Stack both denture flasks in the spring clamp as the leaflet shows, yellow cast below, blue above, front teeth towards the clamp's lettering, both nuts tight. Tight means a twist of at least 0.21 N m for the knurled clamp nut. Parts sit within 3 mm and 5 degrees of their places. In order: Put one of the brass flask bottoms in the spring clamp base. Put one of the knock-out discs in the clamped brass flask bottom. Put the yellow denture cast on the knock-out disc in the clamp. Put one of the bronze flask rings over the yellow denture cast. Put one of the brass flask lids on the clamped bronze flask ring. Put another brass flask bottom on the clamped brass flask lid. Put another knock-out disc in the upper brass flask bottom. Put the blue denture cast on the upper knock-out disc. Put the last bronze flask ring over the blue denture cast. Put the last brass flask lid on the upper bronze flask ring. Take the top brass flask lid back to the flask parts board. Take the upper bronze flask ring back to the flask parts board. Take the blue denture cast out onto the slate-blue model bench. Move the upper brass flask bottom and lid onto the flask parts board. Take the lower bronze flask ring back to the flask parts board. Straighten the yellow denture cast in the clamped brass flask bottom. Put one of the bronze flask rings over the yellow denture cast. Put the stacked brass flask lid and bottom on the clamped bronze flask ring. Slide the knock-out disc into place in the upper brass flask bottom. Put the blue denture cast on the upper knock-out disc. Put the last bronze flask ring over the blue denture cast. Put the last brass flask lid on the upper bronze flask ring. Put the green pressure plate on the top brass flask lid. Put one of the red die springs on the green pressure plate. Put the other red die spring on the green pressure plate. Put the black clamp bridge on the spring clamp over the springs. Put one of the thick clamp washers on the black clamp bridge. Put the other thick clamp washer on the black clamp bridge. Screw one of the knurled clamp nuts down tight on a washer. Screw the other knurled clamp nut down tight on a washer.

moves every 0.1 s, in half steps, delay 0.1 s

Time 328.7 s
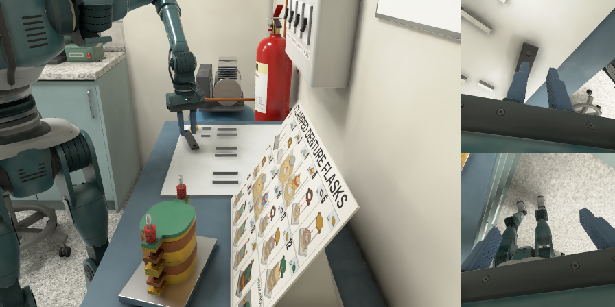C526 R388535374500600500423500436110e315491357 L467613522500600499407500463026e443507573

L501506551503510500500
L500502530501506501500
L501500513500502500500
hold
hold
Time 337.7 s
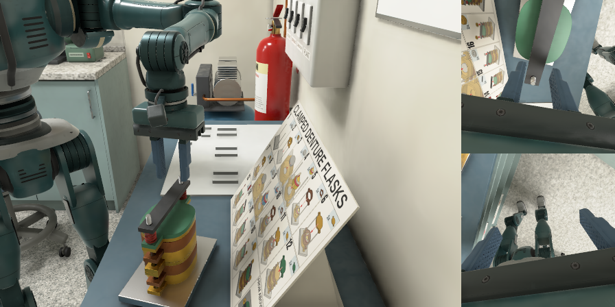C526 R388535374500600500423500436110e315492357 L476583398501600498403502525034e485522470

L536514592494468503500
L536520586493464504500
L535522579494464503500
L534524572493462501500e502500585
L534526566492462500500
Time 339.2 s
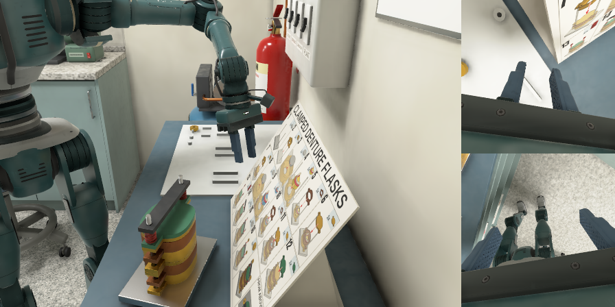C526 R388534374500600500423500436110e315491357 L513606458516597483427500432034e484524534

L588542522
L586534499
L571522483499500499500e517512451
L546510479
L523500484
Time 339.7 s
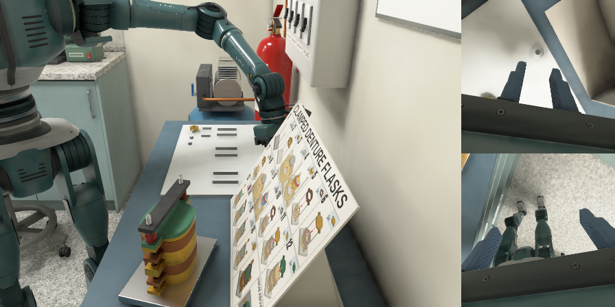C526 R388535374500600500423500436110e315491357 L534615461516597483429500430034e487528527

L507500493
hold
hold
hold
L500508500
L503518497500502500500
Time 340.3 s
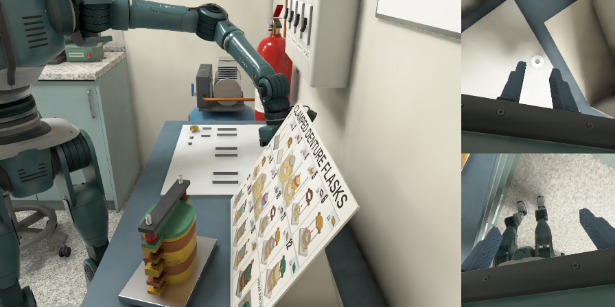C526 R388535374500600500423500436110e315491357 L536615459517597483429500430034e488529523

L506530495
L507538493
L505536493
L503528494
L503520497
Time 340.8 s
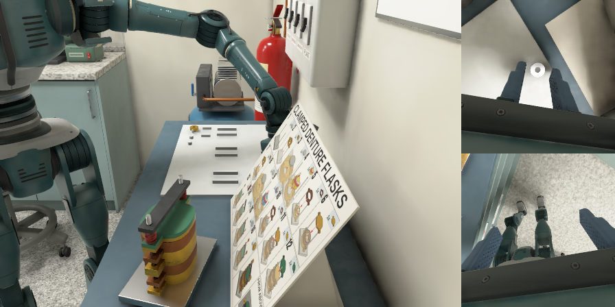C526 R388535374500600500423500436110e315491357 L538624458517597482428500431034e488533519

L503516497
hold
hold
hold
L500500500500500500466
hold
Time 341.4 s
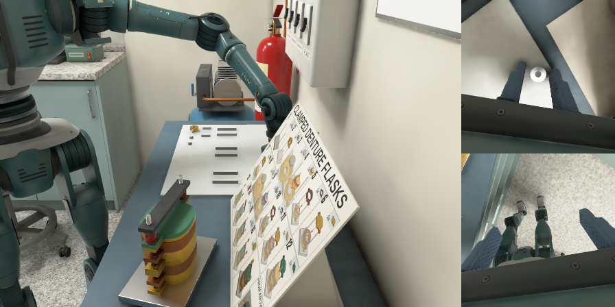C526 R388535374500600500423500436110e315491357 L538627457517597482428500431034e488534517

hold
hold
hold
hold
L499494501
L496484504500498500500
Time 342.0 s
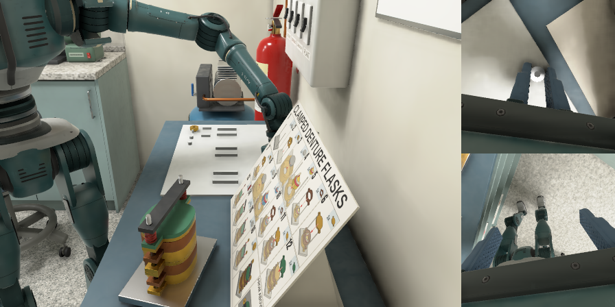C526 R388535374500600500423500436110e315491357 L538627457517597482428500431020e488534517

L480468511500492500500
L457454524500484500500
L438440525500478500500
L427430516501472501500
L427428497501466501500
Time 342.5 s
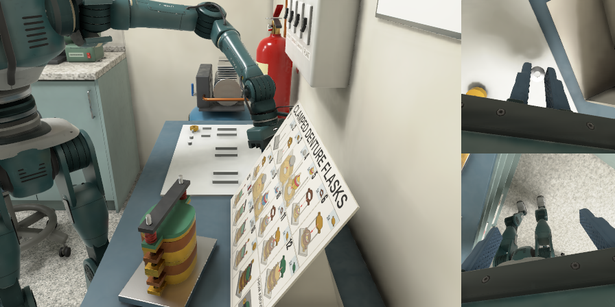C526 R388534374500600500423500436110e315491357 L527614462520597485438500421020e486528528

L429430479501464501500
L435436462501462501500
L442444450500462503500
L446450439500464503500
L449456433501464501500e522498430
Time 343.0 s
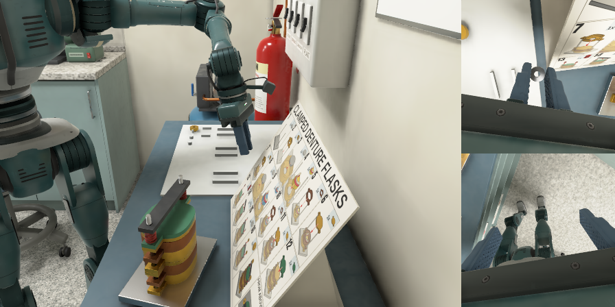C526 R388535374500600500423500436110e315491357 L509597452523597492469500405020e486524530

L452460427501462501500e523492416
L452464422501462501500e519496406
L452468416501462501500
L451474412500464503500
L447478410500468500500
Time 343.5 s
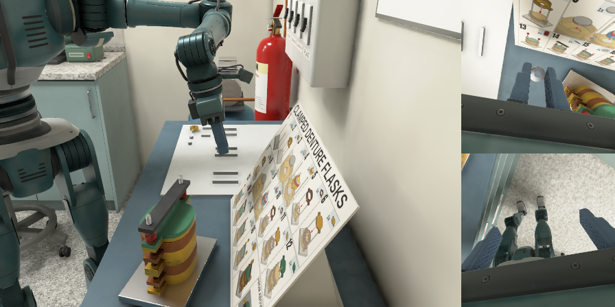C526 R388534374500600500423500436110e315491357 L496586430524597502505500400020e491524506

L445482409500472500500
L447486413500478500500
L448490420
L456494437499498501500
L469498461
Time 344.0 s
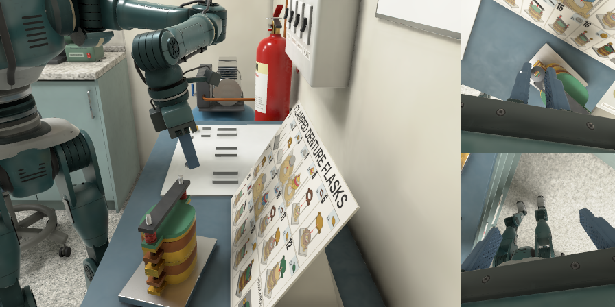C526 R388535374500600500423500436110e315491357 L481582406524597506524501403020e487525478

L484500480
L493500493
hold
hold
hold
L500494500
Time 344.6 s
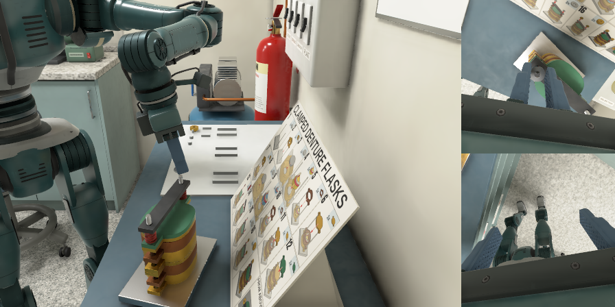C526 R388535374500600500423500436110e315491357 L478582402523597506524500403020e485525472

L500490500
L500498500
L500508500
L501510501
L500504500
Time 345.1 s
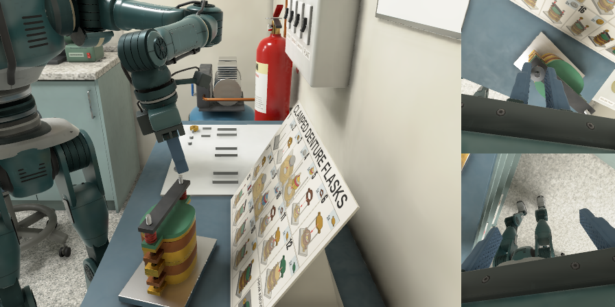C526 R388535374500600500423500436110e315491357 L478582402523597506524500403020e485525472

L500500500
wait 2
L501500501500498497500
L501502501502498496500
L500508500
L501512499
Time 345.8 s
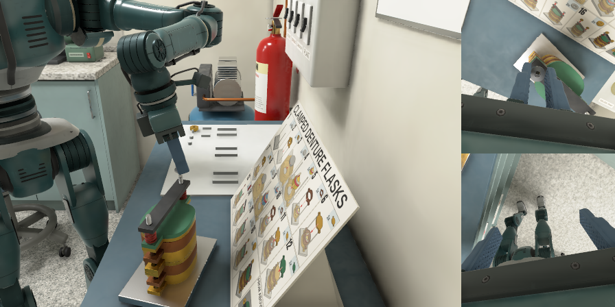C526 R388535374500600500423500436110e315491357 L478582402525597506525500403020e485525471

L501512499
L500510500
L499510501
L499512501
L500520500
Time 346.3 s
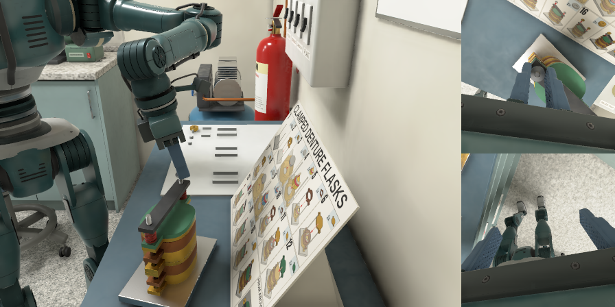C526 R388534374500600500423500436110e315491357 L479585402525597506525500403020e485526471

L500526500
L501522501
L501510501
L501506501
hold
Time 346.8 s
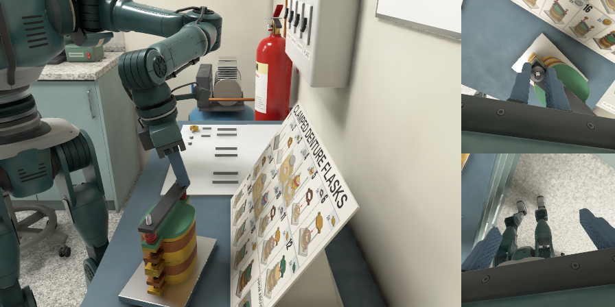C526 R388535374500600500423500436110e315491357 L478589402525597506525500403020e485528471

hold
L501506501500500500510
L501506501500500500508
hold
hold
L499498501
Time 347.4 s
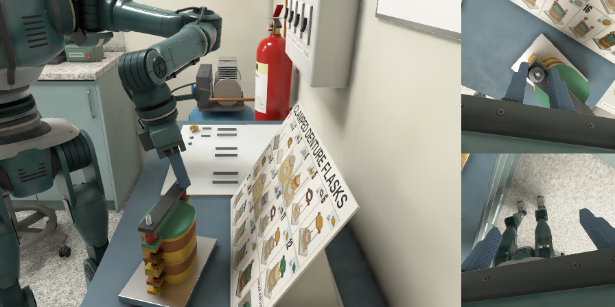C526 R388535374500600500423500436110e315491357 L478589402525597506525500403028e485528471

L500486503e501486499
L508470514
L520460536
L533468562
L545488581501500499500
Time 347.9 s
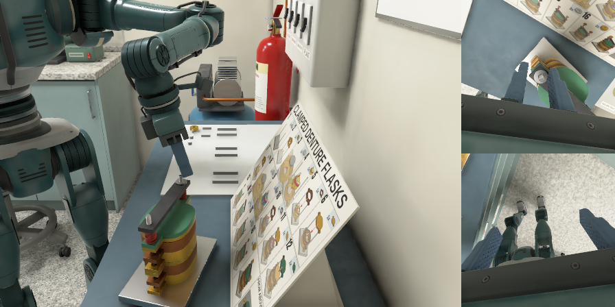C526 R388535374500600500423500436110e315491357 L480583406525597506525500403028e487525475

L548506590
L549514591500500497500
L548520590
L548522590501500499500
L548526590501500499500
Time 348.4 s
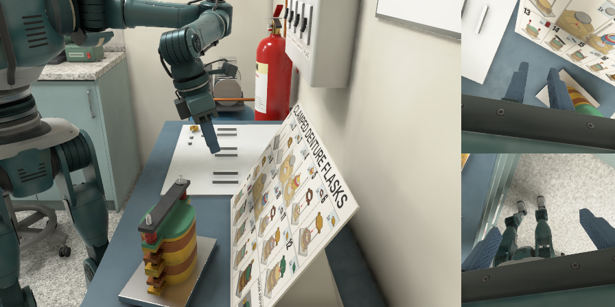C526 R388535374500600500423500436110e315491357 L493584430527596506525500403028e491524501

L549528588
L548528587500500497500
L548528587
L548528587500500497500
L548530587
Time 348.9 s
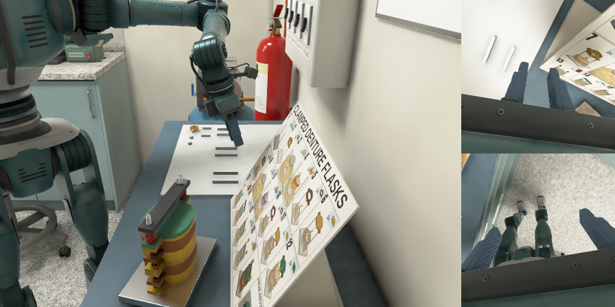C526 R388535374500600500423500436110e315491357 L506592456528596507524500403028e487524525

L548532587501498499500
L548530587502498496500
L548530587
L548532587
L548532587500500497500
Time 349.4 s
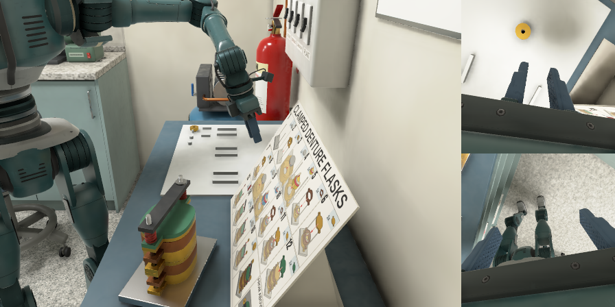C526 R388535374500600500423500436110e315491357 L519600480530595508525500403028e479522543

L548530587
L548530587
L548532587500500497500
L548530587
L549528588
